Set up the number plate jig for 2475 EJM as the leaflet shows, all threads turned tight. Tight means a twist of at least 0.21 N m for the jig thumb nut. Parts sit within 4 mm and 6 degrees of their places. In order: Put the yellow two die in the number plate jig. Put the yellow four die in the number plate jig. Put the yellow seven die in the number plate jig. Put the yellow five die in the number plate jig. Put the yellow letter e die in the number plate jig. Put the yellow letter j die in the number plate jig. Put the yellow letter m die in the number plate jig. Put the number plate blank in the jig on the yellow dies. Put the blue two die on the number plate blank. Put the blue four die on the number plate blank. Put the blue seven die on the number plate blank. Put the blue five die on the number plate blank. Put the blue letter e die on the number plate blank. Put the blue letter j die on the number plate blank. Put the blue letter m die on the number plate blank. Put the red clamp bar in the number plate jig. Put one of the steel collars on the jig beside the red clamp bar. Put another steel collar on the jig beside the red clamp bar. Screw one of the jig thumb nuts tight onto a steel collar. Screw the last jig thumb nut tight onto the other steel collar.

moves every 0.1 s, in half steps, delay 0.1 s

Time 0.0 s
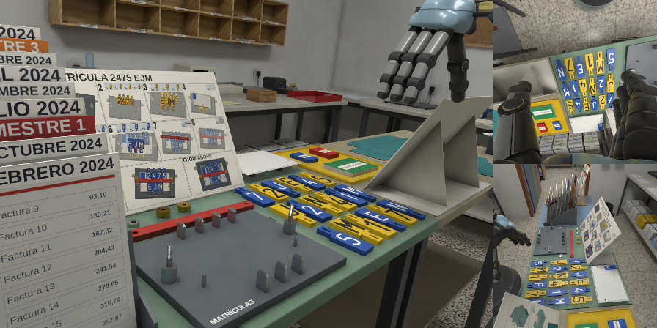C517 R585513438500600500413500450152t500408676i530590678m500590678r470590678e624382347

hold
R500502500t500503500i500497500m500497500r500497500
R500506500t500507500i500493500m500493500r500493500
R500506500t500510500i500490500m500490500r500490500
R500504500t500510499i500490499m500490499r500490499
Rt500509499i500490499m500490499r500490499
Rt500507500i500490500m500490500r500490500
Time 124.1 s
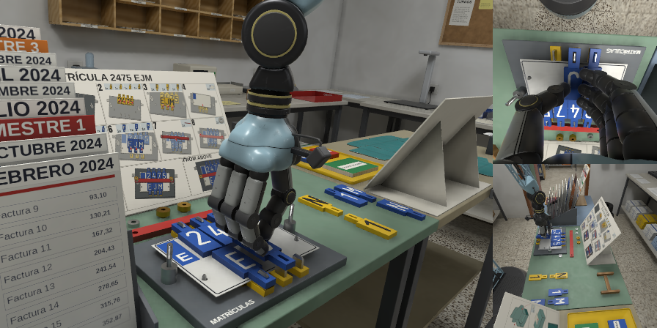C517 R505566382499600501427500431012t500480676i530516678m500516678r470515679e554393369

R500516498t500525488i500488495m500488495r500487494
R502508500t500509495i500497498m500497498r500497497
R502502500t500498499i500504500m500504500r500504499
Rt500496499i500505499m500505500r500505499
Ri500505500r500505500
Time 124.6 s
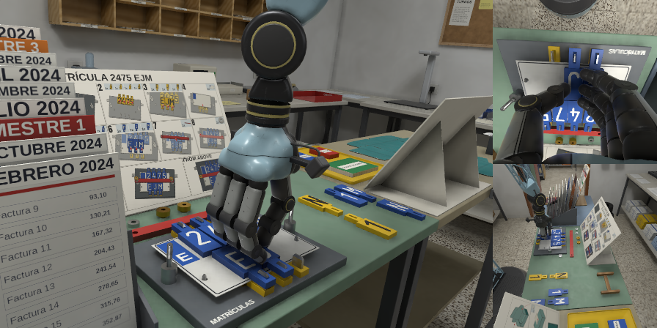C517 R506569382499600501427500431015t500480675i530519678m500519678r470518678e553395369

Ri500502500r500503500
R500496500t500498500i500502500m500502500r500502500
R500482500t500498500m500502500r500502500
R503464505
R517450526
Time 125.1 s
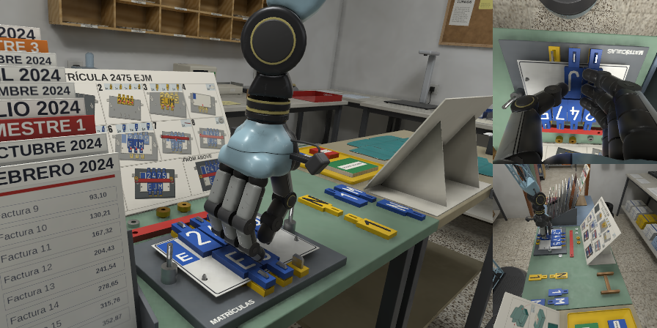C517 R506565382499600501427500431023t500476675i530522678m500522678r470522678e555392369

R532448548
R547460574
R556476589
R558490595
R560496596
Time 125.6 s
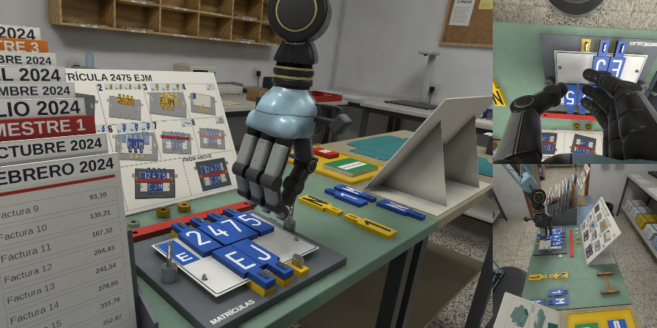C517 R519556403499600501427500431024t500475675i530522678m500523678r470523678e572388376

R560500596
R560500596500500500500
R560502596
R558500595
R558500595
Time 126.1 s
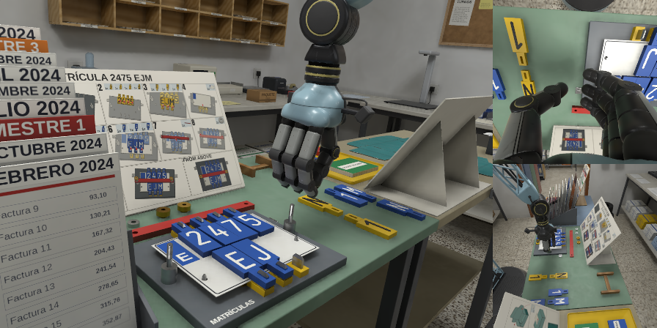C517 R533556425499600500428500431024t500475675i530522678m500523678r470523678e587392387

R558502595
R560502596
R560502596500500500500
R561500594
R558502595
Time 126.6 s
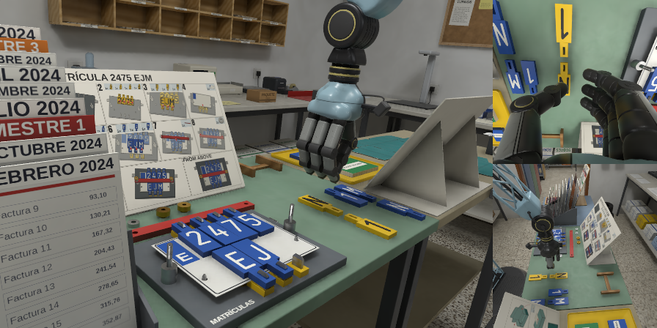C517 R550557452499600500428499431024t500475675i530522678m500523678r470523678e600399397

R558502595
R559504593
R559510593
R557520591500498498500
R549534581
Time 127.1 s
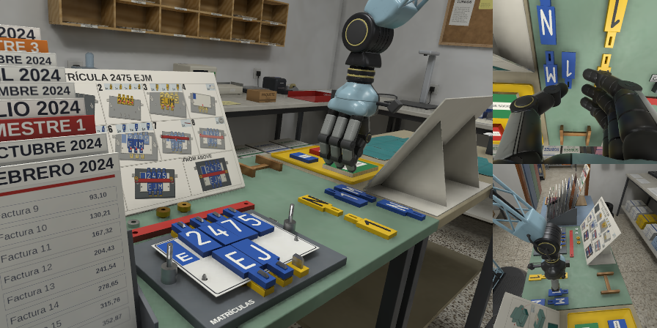C517 R563559474500600499428499431024t500475675i530522678m500523678r470523678e611410406

R541546565
R526550539
R511544515
R500528502
hold
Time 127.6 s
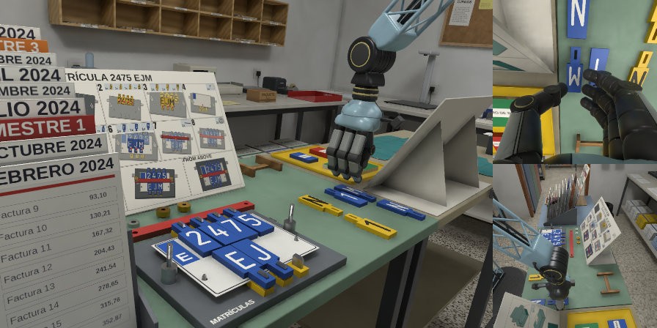C517 R569569483500600499428500430024t500475675i530522678m500523678r470523678e613420413

hold
hold
R500508498
R500520498502500500500
R500526498
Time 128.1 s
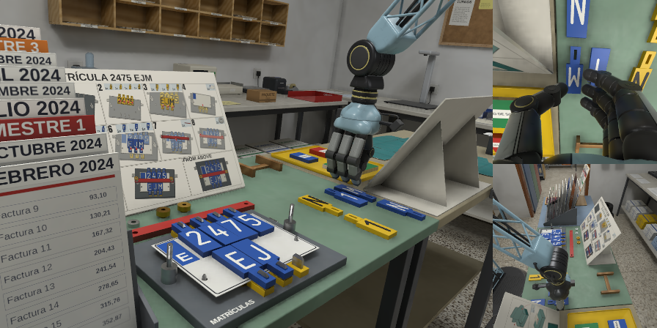C517 R569572483500600500428500430024t500475675i530522678m500523678r470523678e612421414

R500526498
R500520500
R500516500t500501500i500499500m500498500r500498500
R500510500t500504500i500496500m500495500r500495500
R500506498
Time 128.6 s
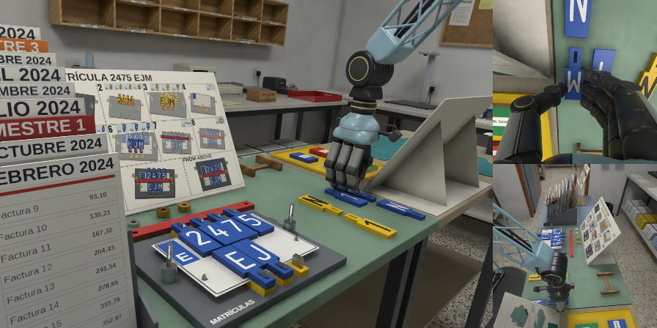C517 R569576483500600501428500430020t500477675i530520678m500520678r470520678e612424415

Rt500504500i500496500m500495500r500495500
R500502500t500504500i500495500m500494500r500495500
Rt500504500r500495500
Rt500504501i500495500m500494500r500495500
R500504500t500499500i500495500m500494499r500494500
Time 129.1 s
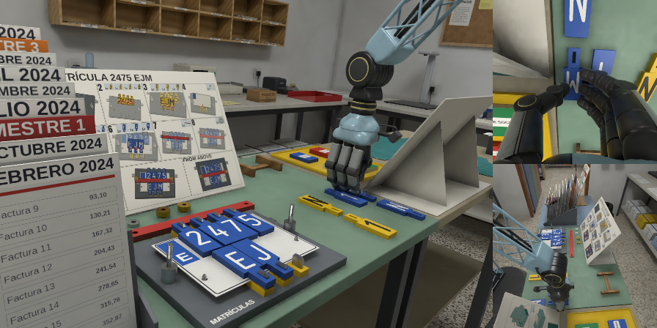C517 R569576483500600501428500430012t500480676i530515678m500515679r470515679e612424415

Ri500500499m500493499r500498500
R500502500t500503499i500499499m500498499r500498499
R500486500t500515495i500494498m500493497r500494497
R497468495t500527489i500488496m500487495r500488495
R485446474t500534483i500483493m500482492r500482492
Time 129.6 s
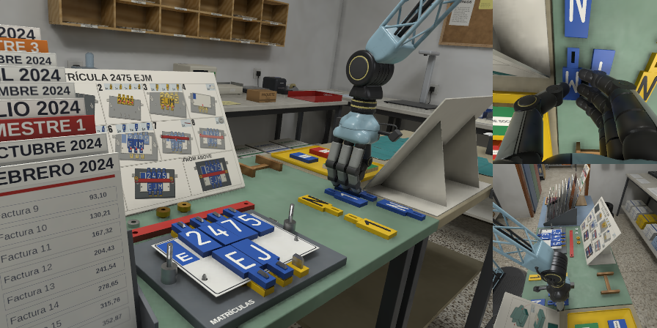C517 R569573483500600501428500430012t500479676i530514678m500514679r470514679e612422414

R472440451
R457448427
R448462414
R441474407
R442480403
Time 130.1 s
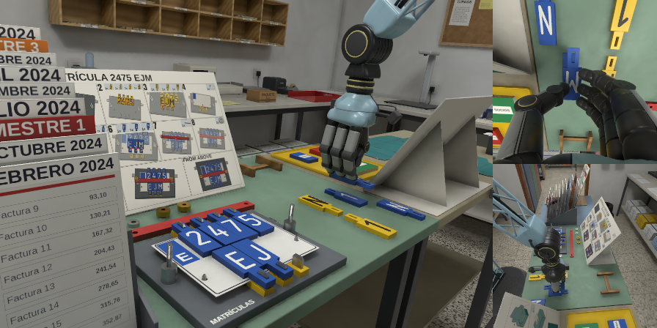C517 R556561462500600501428501430011t500479676i530514678m500514679r470514679e606407404

R442482403
R442484403
R442484403
R443486401
R440484402
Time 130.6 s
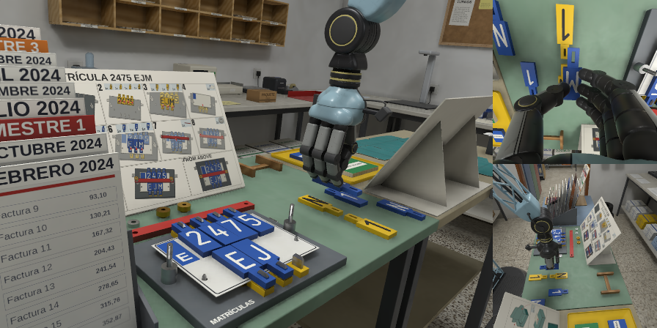C517 R542558437500600501428501430011t500479676i530514678m500514679r470514679e594396393

R440486402
R442486403
R443486401498500500500
R441486400
R441488400
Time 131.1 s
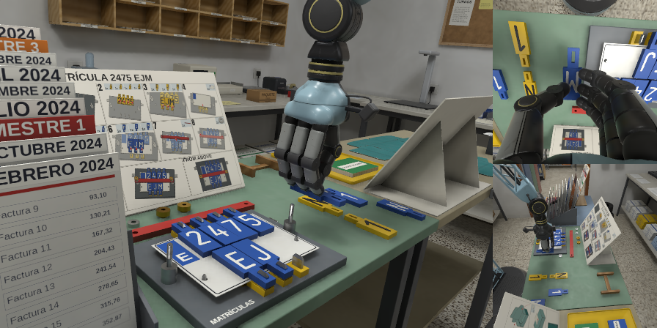C517 R526554412500600501428501431011t500479676i530514678m500514679r470514679e582389381

R440494402
R442502405
R448520412
R457534427
R475544455
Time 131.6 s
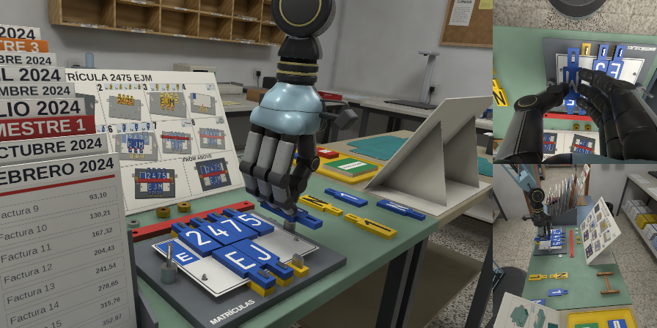C517 R514557391500600501428501431011t500479676i530514678m500514679r470514679e567388371

R490542479
R498526498
R500510500
R500500500
hold
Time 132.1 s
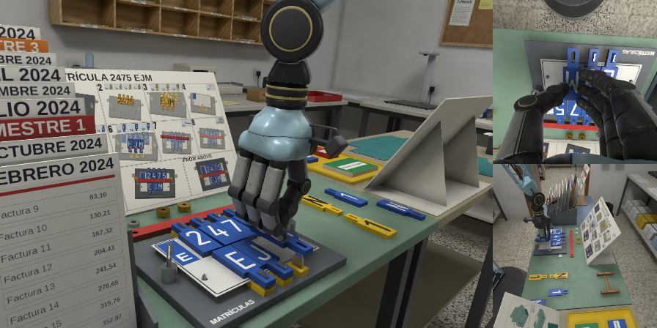C517 R512563388500600500428500431011t500479676i530514678m500514679r470514679e562391372

hold
R500502500500502500500
R498504500500504500500
R498506500500504500500
R500506500
R502510500
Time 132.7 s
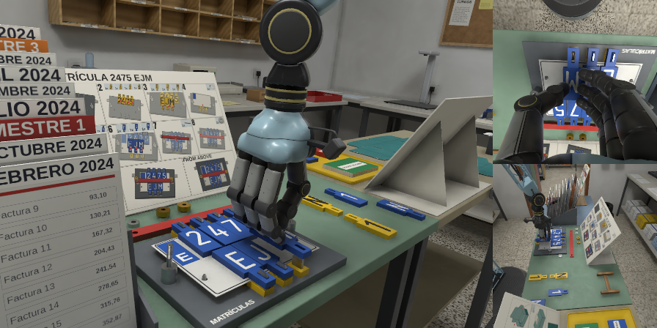C517 R512565388500600500427500432011t500479676i530514678m500514679r470514679e561392372

R500512500
R500516500
R500518500m500482492r500482492
R500514500t500526488i500488495m500488494r500488494
R500508500t500511495i500498498m500498497r500498497
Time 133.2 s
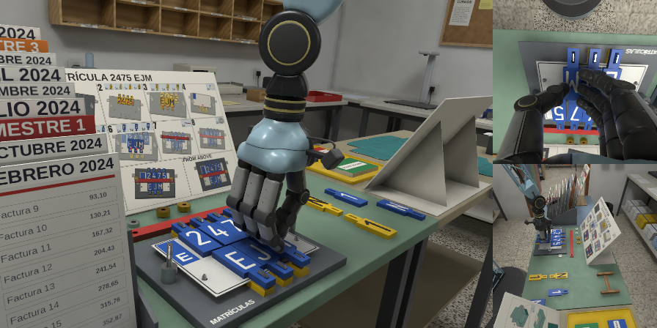C517 R512568389500600500427500432011t500479676i530514678m500514679r470514679e558394374

Rt500500499i500505500m500506499r500506499
Rt500498500i500506500m500506500r500506500
Rt500497500i500506500m500506500r500506500
Ri500503500m500503500r500503500
R500498500t500501500i500499500m500499500r500499500
